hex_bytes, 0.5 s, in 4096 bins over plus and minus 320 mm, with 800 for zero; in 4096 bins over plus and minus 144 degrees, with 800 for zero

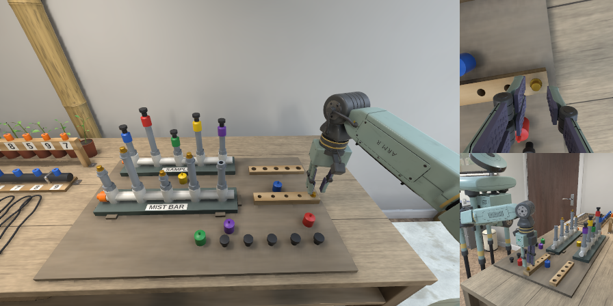R 262 412 409, 0 100 0, 99 0 -15, 26. Base. Head 0 35. Camera 488, 0 58 81, 100 0 0

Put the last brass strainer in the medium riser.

8047FE859800800800C7C800800800800800
